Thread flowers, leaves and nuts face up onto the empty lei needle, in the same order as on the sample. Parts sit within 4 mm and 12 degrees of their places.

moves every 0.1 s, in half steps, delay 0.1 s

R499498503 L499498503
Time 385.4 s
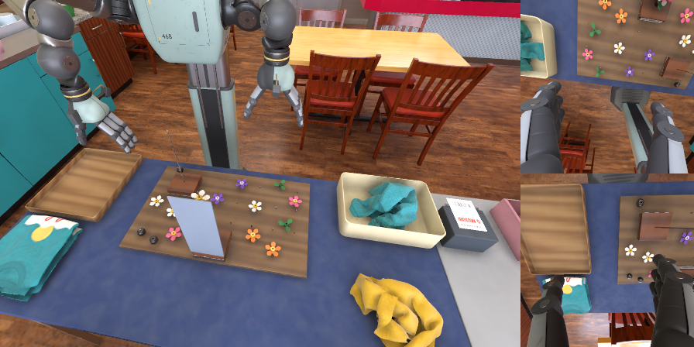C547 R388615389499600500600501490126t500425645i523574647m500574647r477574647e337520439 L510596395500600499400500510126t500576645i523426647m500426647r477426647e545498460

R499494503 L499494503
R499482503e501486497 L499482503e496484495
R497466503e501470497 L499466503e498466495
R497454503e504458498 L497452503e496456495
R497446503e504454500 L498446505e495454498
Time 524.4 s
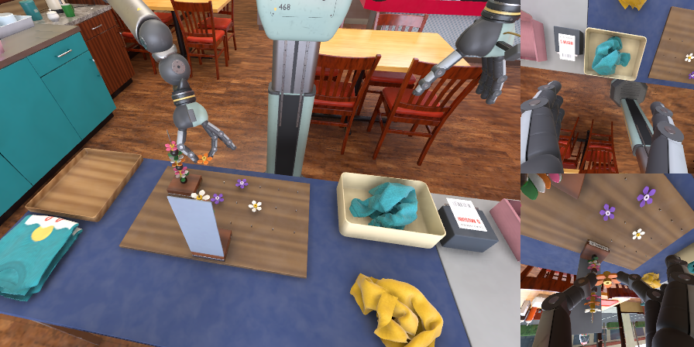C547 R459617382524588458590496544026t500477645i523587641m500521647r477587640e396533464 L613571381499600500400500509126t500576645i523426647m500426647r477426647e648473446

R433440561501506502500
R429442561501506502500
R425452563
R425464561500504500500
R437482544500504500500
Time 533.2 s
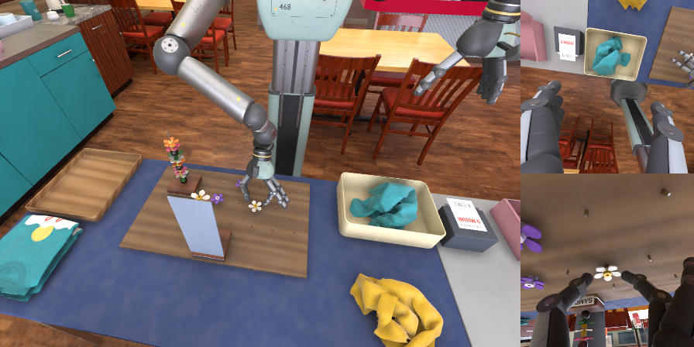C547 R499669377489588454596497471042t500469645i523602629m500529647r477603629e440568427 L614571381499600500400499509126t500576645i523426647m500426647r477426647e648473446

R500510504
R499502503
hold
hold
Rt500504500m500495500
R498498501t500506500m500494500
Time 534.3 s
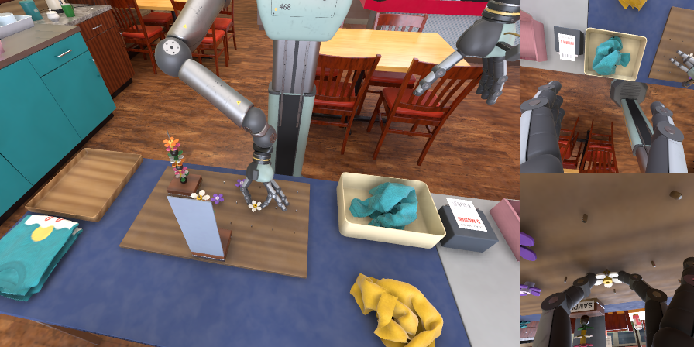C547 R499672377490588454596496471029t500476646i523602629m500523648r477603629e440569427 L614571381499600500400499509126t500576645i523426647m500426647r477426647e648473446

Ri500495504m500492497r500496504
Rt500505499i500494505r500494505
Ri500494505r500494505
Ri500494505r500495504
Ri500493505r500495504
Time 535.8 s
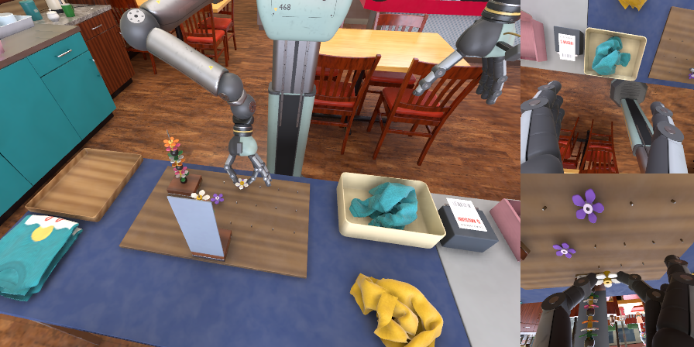C547 R486648385499588453600496492026t500477645i523587641m500521646r477588640e420554434 L613571381499600500400499509126t500576645i523426647m500426647r477426647e648473446

R442418537500472500500
R442418537500472500500
R441418536500474500500
R441422536500474500500
R443422535500474500500
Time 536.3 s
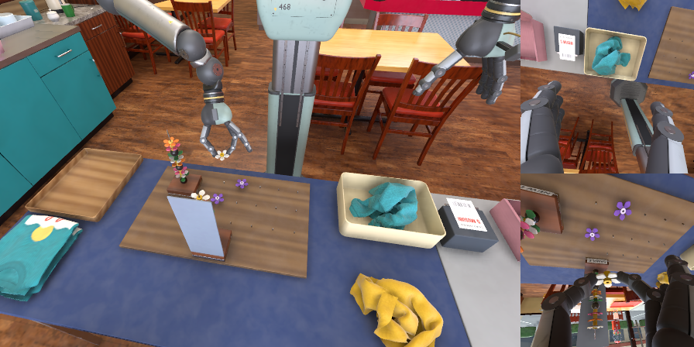C547 R470626395512588454598496518026t500477645i523587641m500521646r477586640e399538458 L613571381499600500400499509126t500576645i523426647m500426647r477426647e648473446

R438424533501476502500
R431428532501478502500
R424438526500484500500
R415448521500490500500
R408462516502494499500
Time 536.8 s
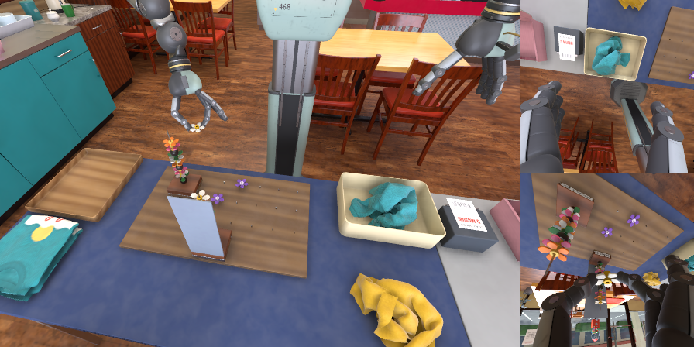C547 R451607403520588457593497537026t500477645i523587641m500521646r477586640e390531489 L613571381499600500400500509126t500576645i523426647m500426647r477426647e648473446

R407474509
R421482501501502502500
R447492494
R472498486
R498504481500502500500
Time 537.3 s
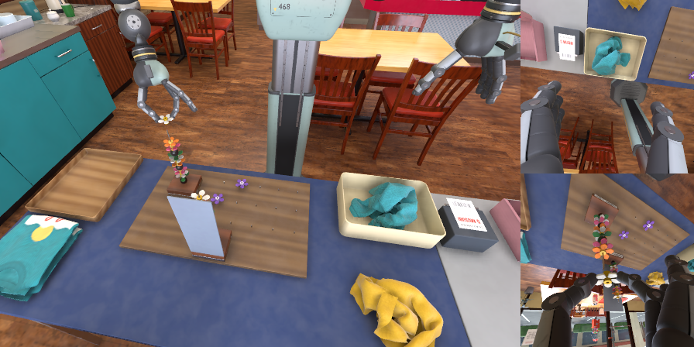C547 R431602403521588458593496538026t500477645i523587641m500521646r477586640e390530504 L613570381500600500400500509126t500576645i523426647m500426647r477426647e648473446

R508504483
hold
hold
hold
R501498502
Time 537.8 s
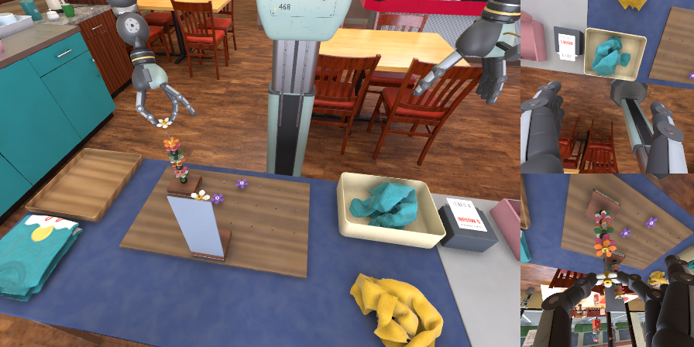C547 R431602401521588458593496537026t500477645i523587641m500521646r477586640e390530501 L613571381500600500400500509126t500576645i523426647m500426647r477426647e648473446

hold
hold
hold
hold
hold
hold
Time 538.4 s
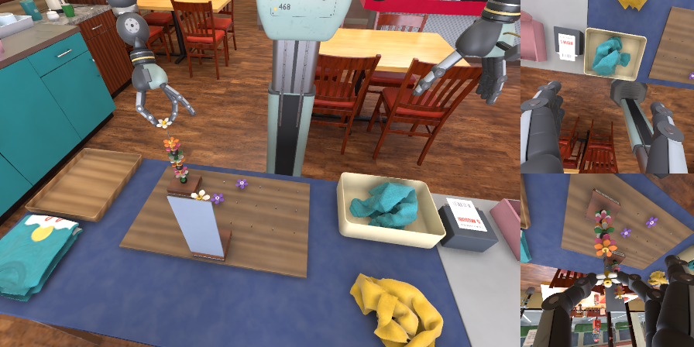C547 R431602400521588458593496537026t500477645i523587641m500521646r477586640e390530500 L613571381500600500400500509126t500576645i523426647m500426647r477426647e648473446

hold
R502496504
hold
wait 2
R503506501
R504514500
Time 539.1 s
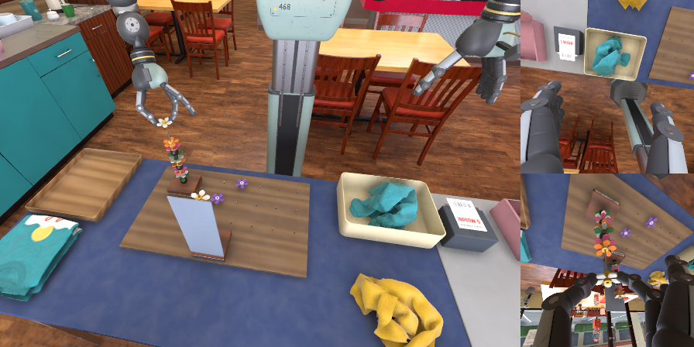C547 R431602401521588458593496537026t500477645i523587641m500521646r477586640e390530501 L613571381500600500400500509126t500576645i523426647m500426647r477426647e648473446

R503516501
R501514502
R501510502
R502510504500496500500
R501514502500486500500
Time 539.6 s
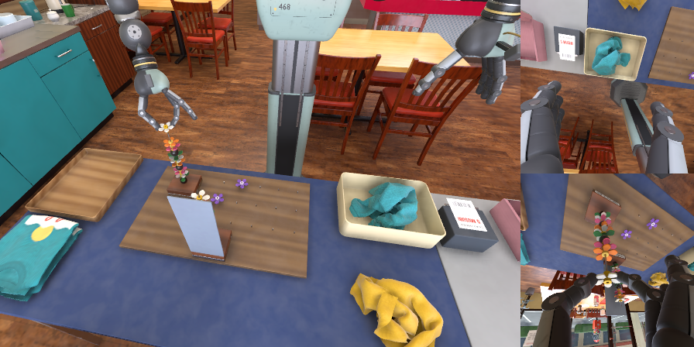C547 R432606400521588458593496537026t500477645i523587641m500521646r477586640e390531500 L613571381500600500400500509126t500576645i523426647m500426647r477426647e648473446

R498516501500476500500
R497518499500472500500
R497520499500470500500
R498520501498470501500
R498518501498472501500
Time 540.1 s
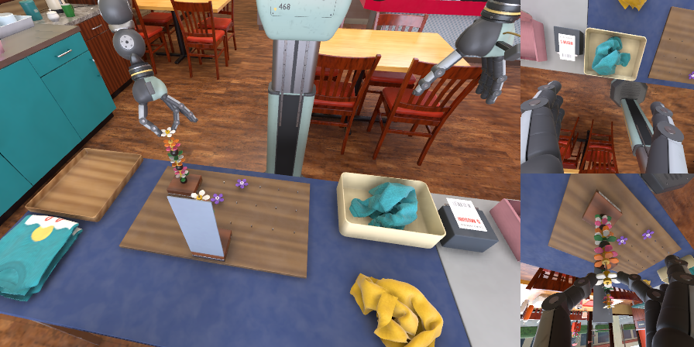C547 R431611400529588463583496556026t500477645i523587641m500520646r477586640e390531497 L613571381500600500400500509126t500576645i523426647m500426647r477426647e648473446

R500516500500482500500
R501514502
R502508504
R502502504
hold
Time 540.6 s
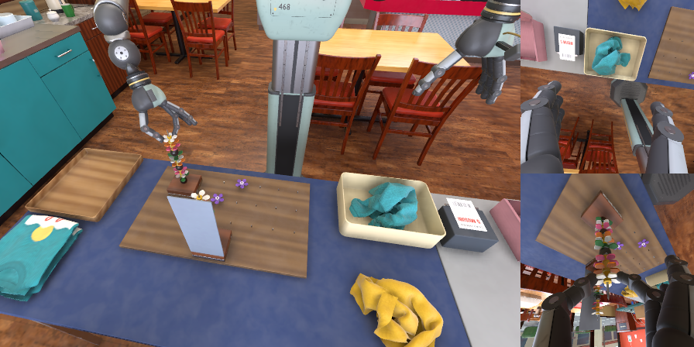C547 R431616400534588467574496567026t500477645i523587641m500520646r477586640e390532495 L613571381500600500400500509126t500576645i523426647m500426647r477426647e648473446

hold
Rt500502499m500497499
R501500502t500501500m500499500
Rt500499500m500501500
Rt500499500m500501500
Rt500498500m500501500
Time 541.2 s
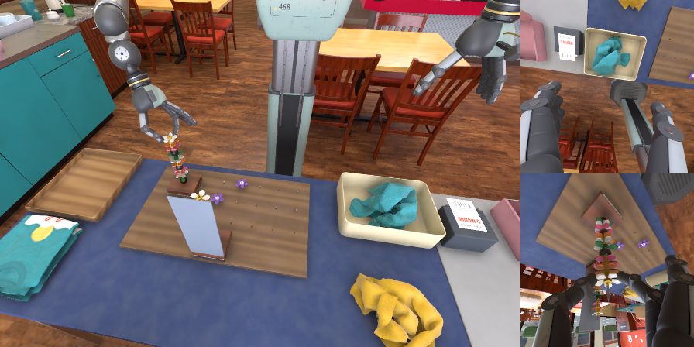C547 R431616400534588467574496567028t500476645i523587641m500522647r477586640e390532495 L613571381500600500400500509126t500576645i523426647m500426647r477426647e648473446

R501496502t500498500m500501500
R500486504t500495500i500501499m500505500r500501499
R495476509t500492500i500508495m500509500r500508495
R482472524t500489500i500511492m500511500r500510494
R469474538t500488500i500511492m500512500r500509494
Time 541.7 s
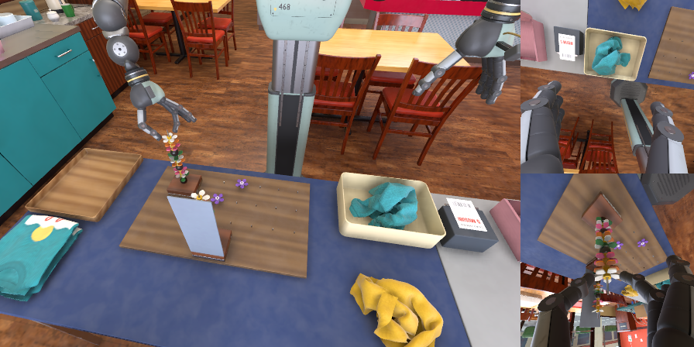C547 R430613401534588467574496567040t500470645i523590638m500528647r477590638e390531496 L613571381500600500400500509126t500576645i523426647m500426647r477426647e648473446

R460480551t500487500i500509493m500512500r500508494
R453484557t500490500m500510500r500507495e505506555
R451486557i500504497e508512556
R452486555r500503497
R464490545r500501499
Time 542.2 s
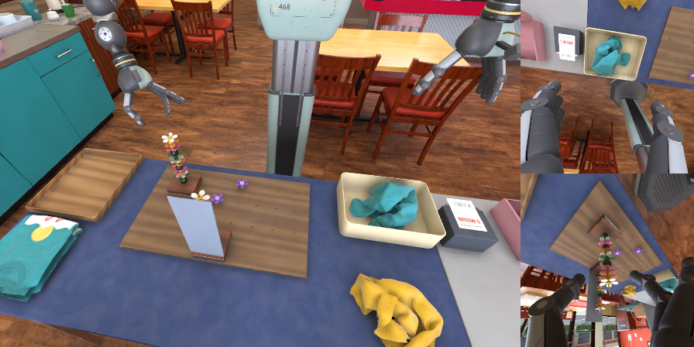C547 R417608415534588467574496567067t500457645i523602630m500542647r477602630e391532512 L613570381500600499400500509126t500576645i523426647m500426647r477426647e648473446

R476492533
R488494517
hold
R501498502501500502500
R503498501
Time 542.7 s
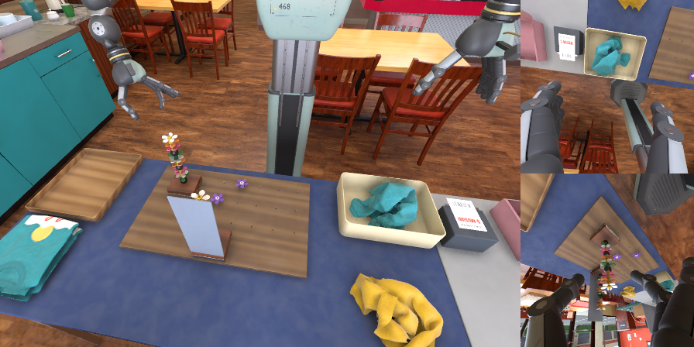C547 R412607420534588467574496567069t500456645i523602629m500542647r477602629e393532518 L613571381500600500400500509126t500576645i523426647m500426647r477426647e648473445

hold
hold
hold
hold
R503498501
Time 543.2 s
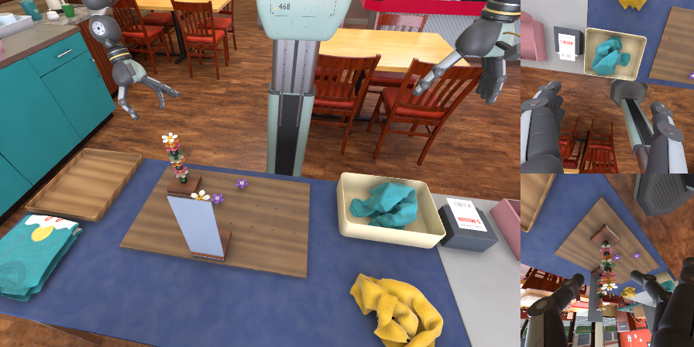C547 R412607420534588467574496567069t500456645i523602629m500542647r477602629e393532518 L613571381500600500400500509126t500576645i523426647m500426647r477426647e648473446

hold
hold
hold
hold
hold
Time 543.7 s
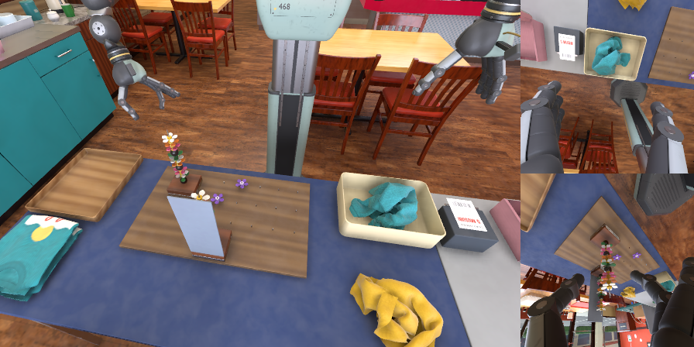C547 R412607420534588467574496567069t500456645i523602629m500542647r477602629e393532518 L613571381500600500400500509126t500576645i523426647m500426647r477426647e648473446

done
